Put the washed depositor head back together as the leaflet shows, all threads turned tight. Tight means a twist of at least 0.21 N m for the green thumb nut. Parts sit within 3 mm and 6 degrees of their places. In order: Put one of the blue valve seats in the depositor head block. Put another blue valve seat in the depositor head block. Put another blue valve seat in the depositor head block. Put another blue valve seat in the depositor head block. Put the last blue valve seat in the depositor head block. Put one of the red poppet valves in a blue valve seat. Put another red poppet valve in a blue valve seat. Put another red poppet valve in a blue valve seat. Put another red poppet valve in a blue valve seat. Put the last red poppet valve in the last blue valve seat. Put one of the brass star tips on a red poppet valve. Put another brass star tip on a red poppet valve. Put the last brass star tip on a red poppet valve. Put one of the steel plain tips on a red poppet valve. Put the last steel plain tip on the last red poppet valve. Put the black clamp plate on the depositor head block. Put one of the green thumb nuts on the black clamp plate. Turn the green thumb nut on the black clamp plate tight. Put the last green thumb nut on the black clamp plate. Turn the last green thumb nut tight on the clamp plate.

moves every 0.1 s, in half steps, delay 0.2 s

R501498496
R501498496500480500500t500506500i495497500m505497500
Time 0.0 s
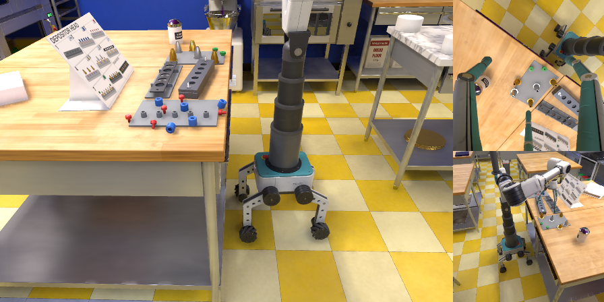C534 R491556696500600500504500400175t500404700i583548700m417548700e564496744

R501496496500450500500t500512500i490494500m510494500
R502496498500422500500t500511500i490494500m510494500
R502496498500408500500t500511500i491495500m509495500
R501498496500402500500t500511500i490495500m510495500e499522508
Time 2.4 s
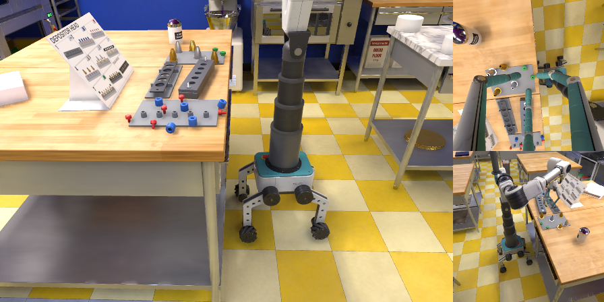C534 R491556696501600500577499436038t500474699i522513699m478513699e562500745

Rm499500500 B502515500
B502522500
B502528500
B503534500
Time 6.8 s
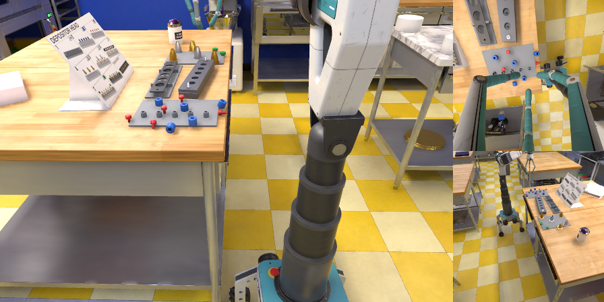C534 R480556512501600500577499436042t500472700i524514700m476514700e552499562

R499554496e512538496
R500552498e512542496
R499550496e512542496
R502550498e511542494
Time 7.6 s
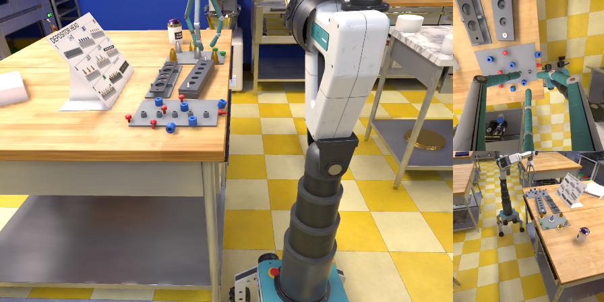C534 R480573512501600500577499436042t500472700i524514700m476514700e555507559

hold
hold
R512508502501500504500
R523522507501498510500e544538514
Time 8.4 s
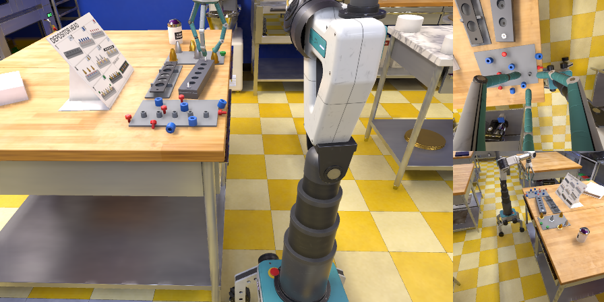C534 R483578514495600501577504437042t500472700i524514700m476514700e561511559

R549630517
R547632517499498508500
R541626514
R535618515
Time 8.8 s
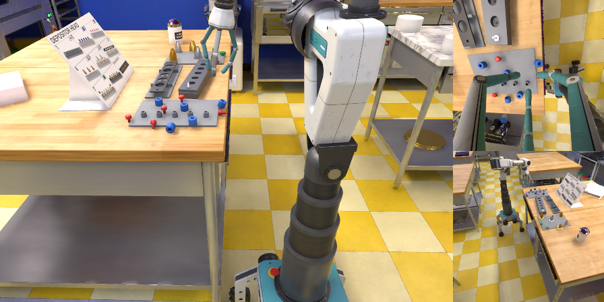C534 R490598517484599502578514439043t500472700i524514700m476514700e578511556

R526598510
R515578506
R508548501
hold
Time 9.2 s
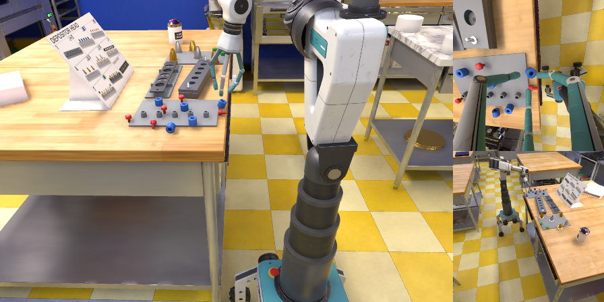C534 R495616520483599501578514439043t500472700i524514700m476514700e582511555

hold
hold
hold
hold
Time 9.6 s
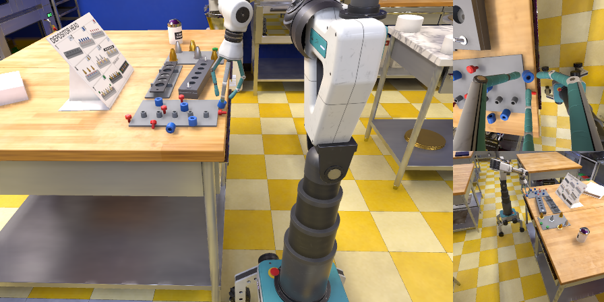C534 R496621520483599501578514439043t500472700i524514700m476514700e580512556

hold
R500498500
hold
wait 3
R498512498
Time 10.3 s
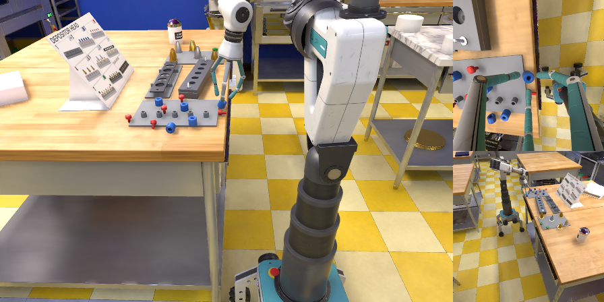C534 R496621520483599501578514439043t500472700i524514700m476514700e580512556

R497524496
R495532497
R495530497
R497520496
hold
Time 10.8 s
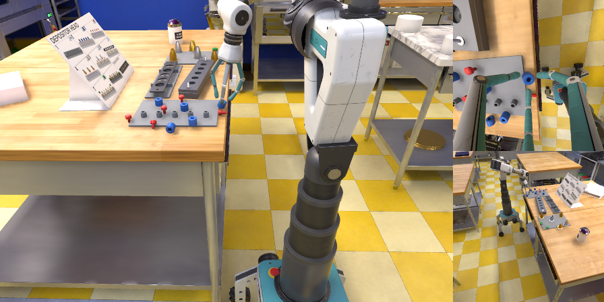C534 R495624520483599501578514439043t500472700i524514700m476514700e578513557

hold
hold
hold
Rt500506500i495497500m505497500
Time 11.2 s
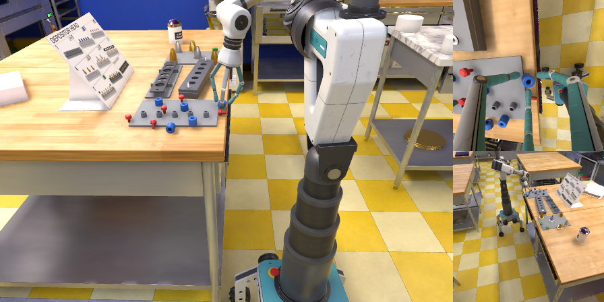C534 R495627520483599501578514439043t500472700i524514700m476514700e576514558

hold
Rt500506500i495497500m505497500
Rt500506500i495497500m505497500
Rt500506500i495497500m505497500
Rt500501500i499499500m501500500
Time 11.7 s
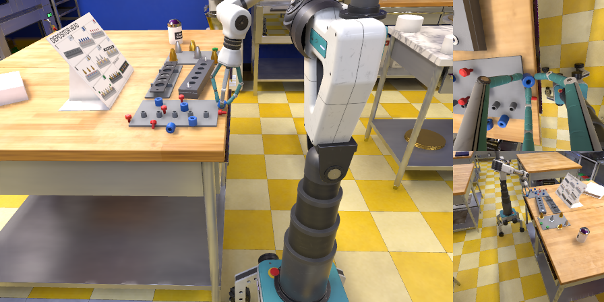C534 R495627520483599501578514439029t500479700i518511700m482510700e576514558

Rt500505498i493495497m507496497
Rt500511496i486492495m514492495
Rt500515495i481489493m518489493
Ri482490493
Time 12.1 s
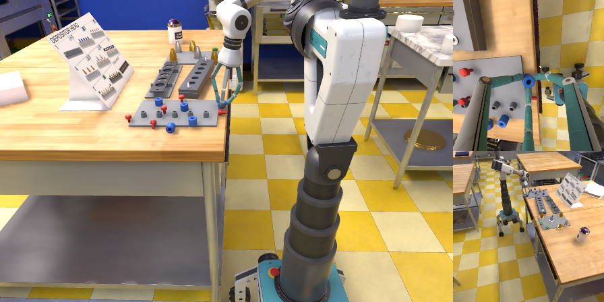C534 R495627520483599501578514439025t500481700i516509700m484510699e576514558

R502486498
R504466499t500513496
R502440512502502498500e534482485
R499416533499504494500e543478479
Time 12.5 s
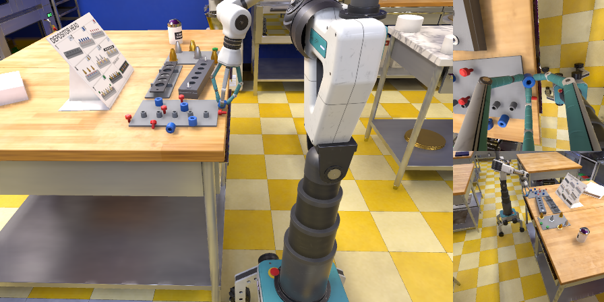C534 R495626520483599501578514439023t500483699i516509699m484510699e576514558

R489412562499506490500e536484483
R477424592496506486500
R469446616496506486500
R462468629496506484500
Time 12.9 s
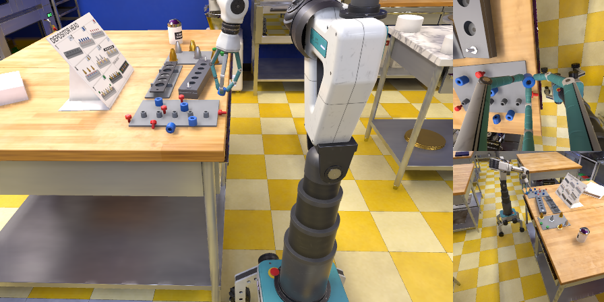C534 R494614526487599501577511438023t500483699i516509699m484509699e582511555

R459484635498506484500
R460494637498506484500
R458496638500508484500e439538527
R460498637500508484500
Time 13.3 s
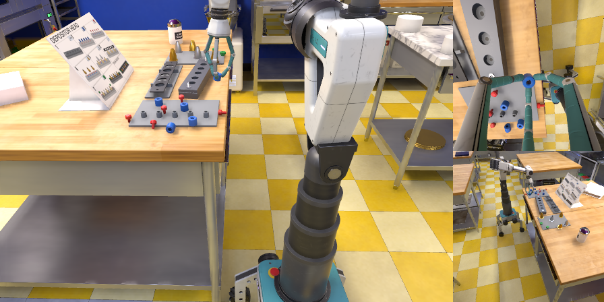C534 R489609547495600499576503435023t500483699i516509699m484509699e579512556

R459498635500508484500
R460498637499508482500
R457498636500508484500
R458496638500508484500
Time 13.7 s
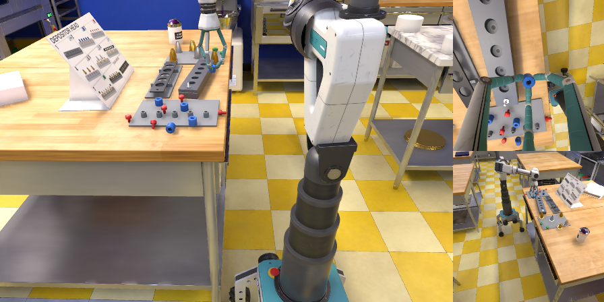C534 R483609569504600497573495432023t500483699i515509699m484509699e570518560

R458498638500506484500
R460498639502506486500
R465506633502506486500
R471516621502508488500
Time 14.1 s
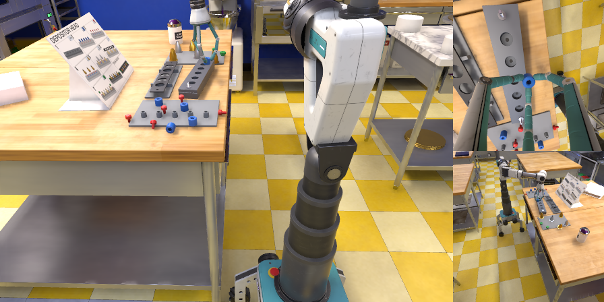C534 R477609591513599496570488430023t500483699i515509699m484509699e555529564

R480526594500508488500
R485534561499504490500
R489530532501502492500
R496518513
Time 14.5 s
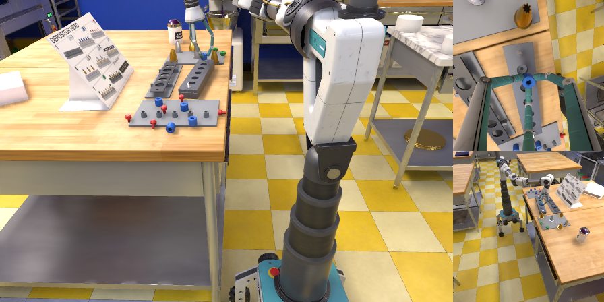C534 R473612611519598494566483427023t500483699i515509699m484509699e535552564

hold
hold
Ri482491493
hold
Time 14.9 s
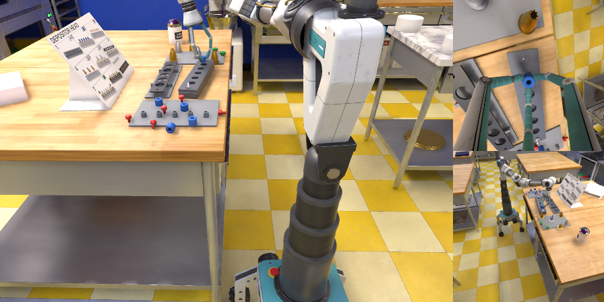C534 R471615614522597494565481427023t500483699i515509699m484509699e526555561

hold
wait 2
R507498495
hold
R507496495
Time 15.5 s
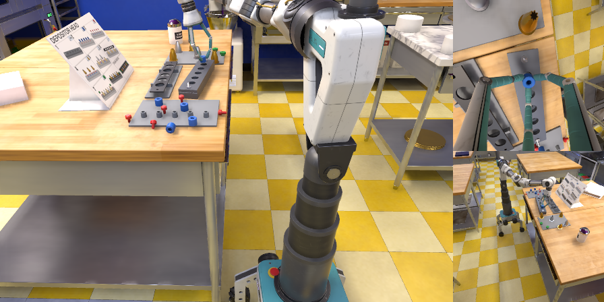C534 R471615614522597494565481427023t500483699i515510699m484509699e526555561

hold
hold
hold
R507510495501500504500
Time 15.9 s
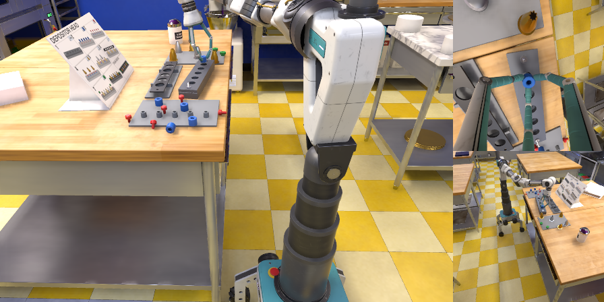C534 R472615614522597494565481427023t500483699i515510699m484509699e527555562

R510520497501500508500
R512528496500500512500
R510526497500500512500t500509497i487492495m514492495
R507518495t500503499i496497499m505497499
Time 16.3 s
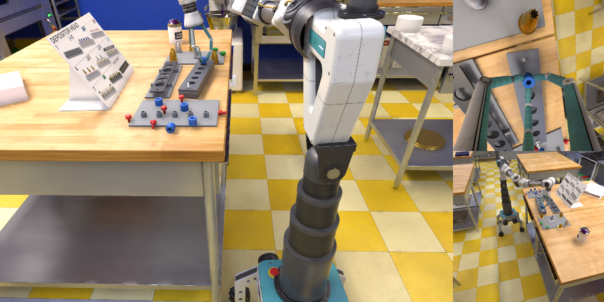C534 R472617614520598495566483427023t500483699i515510699m484509699e528555562

Rt500499500i501500500m500501500
Rt500498500m499500500
Rt500497501i501500500m499500500
Rt500496501i501501500m498500500
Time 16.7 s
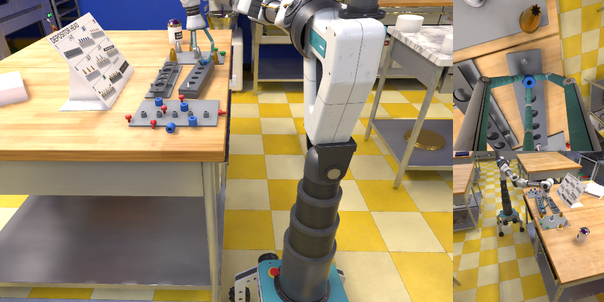C534 R472620614515599495567486427026t500482699i517511700m482511700e533555563

Rt500492501i505502499m495502499
Rt500488501i507503499m494503499
Rt500486502i505502500
Rt500487502m498501500
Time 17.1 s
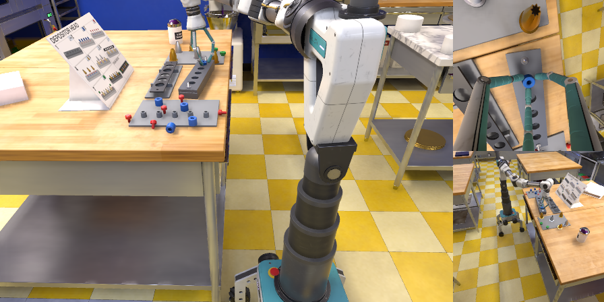C534 R472620614515599495567486427032t500481698i520513699m478512699e534555563

Rt500488502
Rt500489502
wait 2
R502486498t500491502
R497468496
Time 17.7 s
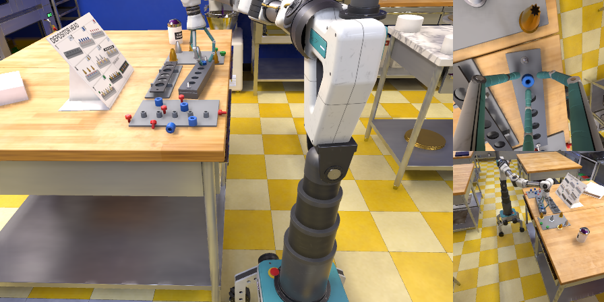C534 R472619614515599495567486427043t500472698i524514699m475514699e534555563

R489450481500500500500t500494502
R481442456500500502500t500504500
R472448421501500504500t500508499
R464462392503500506500t500507499
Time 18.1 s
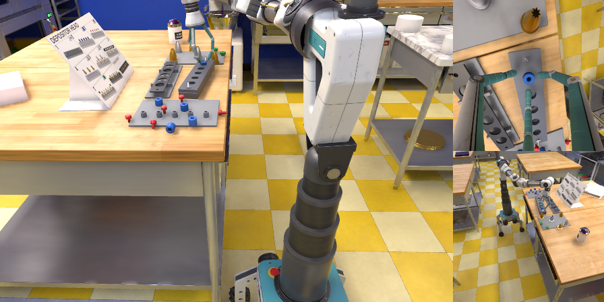C534 R471615613515599495567486427049t500464701i524514699m475514699e532554563

R459478371501500506500
R455488359501500506500
R452494355501502506500
R452496355501500508500
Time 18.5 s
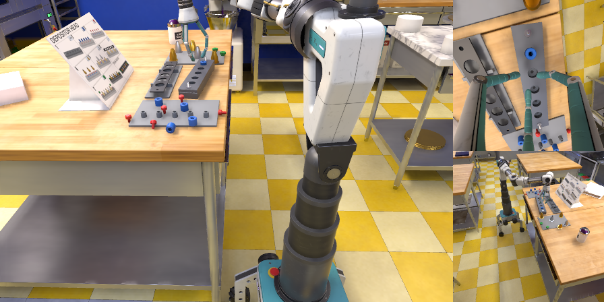C534 R464610598513599496567489427043t500472700i524514699m475514699e536552564

R452498355
R453498357499500508500
R451498360499500508500
R451496360501500508500e455542484
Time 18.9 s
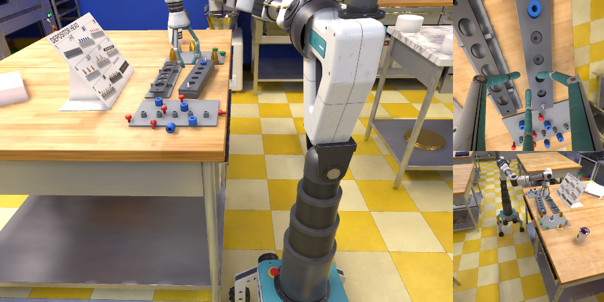C534 R455610576509600498567492427043t500472700i524514699m475514699e537553564

R451496360501500508500e451534483
R451496358501500508500e444528480
R451500360501500506500e438524477
R451506362501500506500e438522475
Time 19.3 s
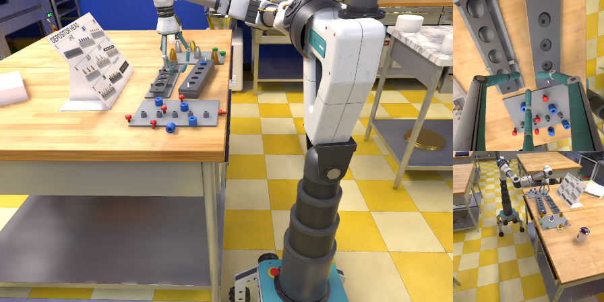C534 R447610554505600499568496426043t500472700i524514699m475514699e530559562

R455520371501500506500e437520473
R461532385
R473544415501500504500
R484546448
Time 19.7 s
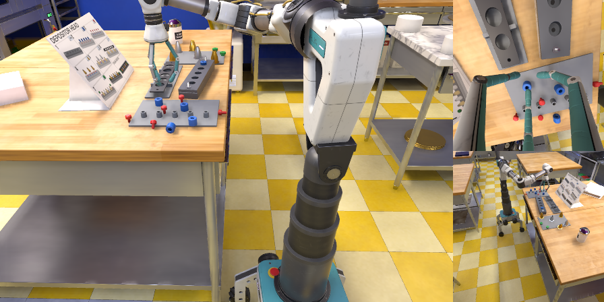C534 R438612533502600500568499426043t500472700i524514699m475514699e520563558

R494534475
hold
R501506496
hold
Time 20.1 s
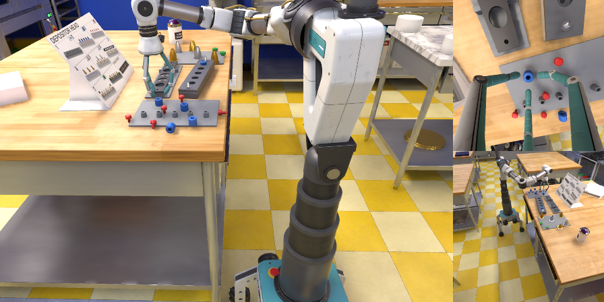C534 R435618525501600500568500426043t500472700i524514699m475514699e515566555

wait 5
R500498498
hold
hold
hold
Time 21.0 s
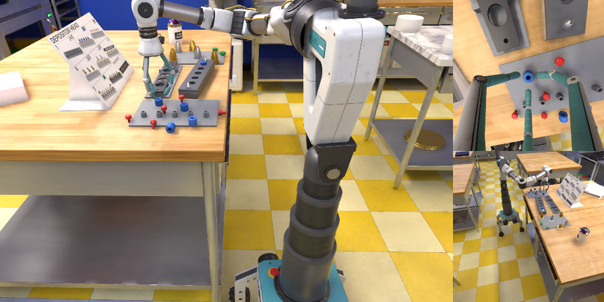C534 R435619525501600500568500426043t500472700i524514699m475514699e515567555

hold
R504508499
R506522499500500502500
R506530499
R504530497
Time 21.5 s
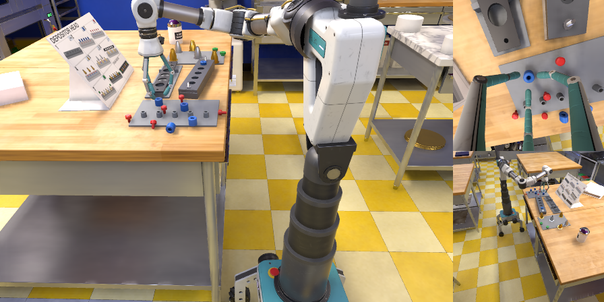C534 R435620525501600500568500426043t500472700i524514699m475514699e515567555

R504520497
hold
hold
hold
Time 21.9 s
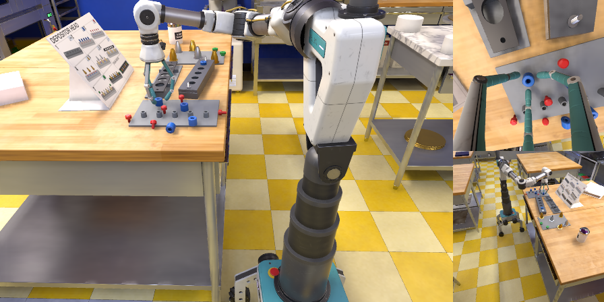C534 R435624525500600500568500426043t500472700i524514699m475514699e517568556

R502498498
hold
Rt500504499i498498500m502499500
Rt500506499i496497500m504498500
Rt500505500
Rt500504500i496498500m504498500
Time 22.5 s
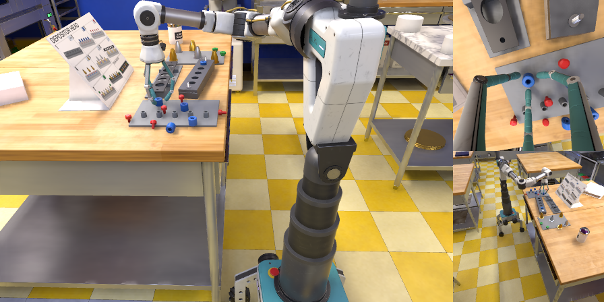C534 R435625525500600500568500426040t500474699i523513699m477513699e517568556

Rt500504500i496498500m504498500
Rt500504500i496498500
Rt500504500i496498500m504498500
Rt500499500i499500500m500500501
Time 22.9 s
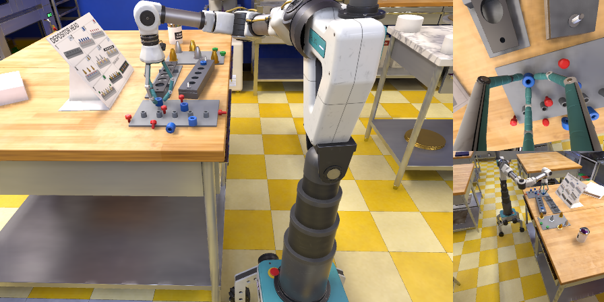C534 R435625525500600500568500426028t500480699i518510699m482510699e517568556

Rt500504499i493496498m507496498
Rt500510497i487492495m513492495
R502494498t500514495i483490493m517490493
R502476500m516491494
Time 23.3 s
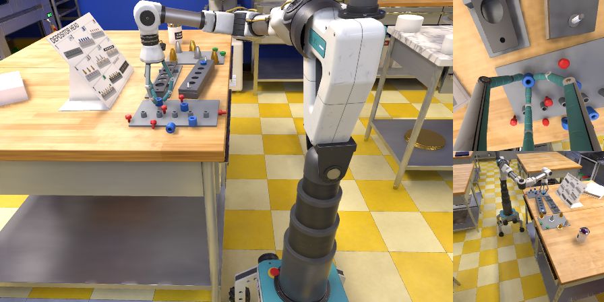C534 R435625525500600500568500426025t500481699i516509699m483510699e517568556

R505454503t500512496i483491494
R513430522t500511497
R523416543
R537422575
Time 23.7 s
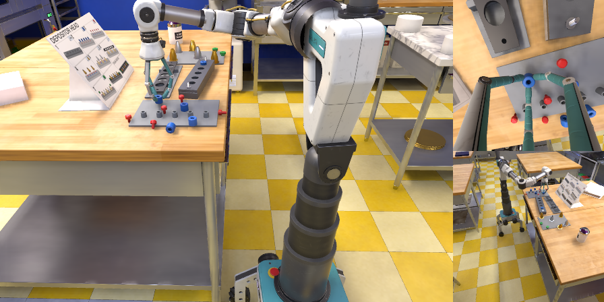C534 R435621525500600500568500426023t500483698i516509699m483510699e517567556

R547438598
R555462615
R558480621
R559490623
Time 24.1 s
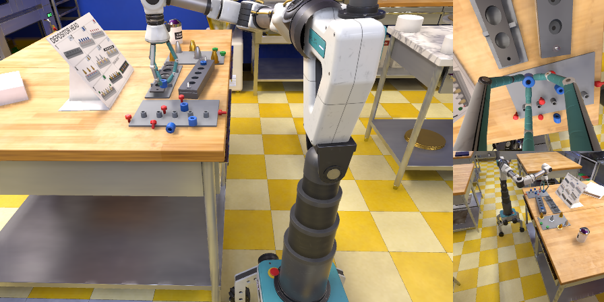C534 R440610537500600500568500426024t500483698i516509699m483510699e522561559

R559494625
R561494624
R561494624
R559494625
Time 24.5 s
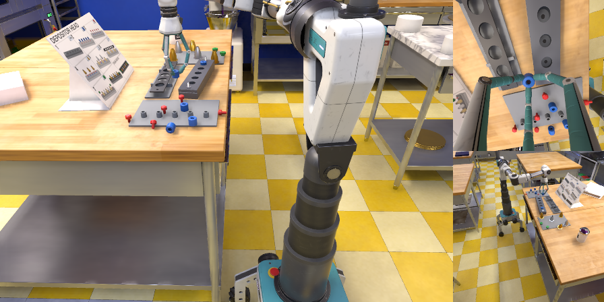C534 R450609557500600500568500426024t500483698i516509699m483510699e536550564

R559496625
R559498627
R559502625
R556508617
